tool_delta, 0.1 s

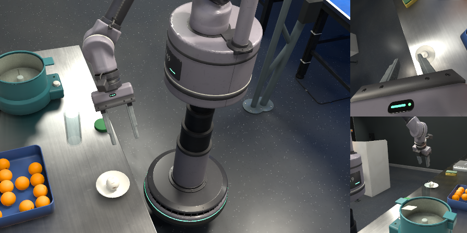R -59 895 830, 31 85 -43, -94 20 -27, 54. Camera 1077, 6 69 72, 100 -9 0

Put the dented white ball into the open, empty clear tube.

R493528534482495507500
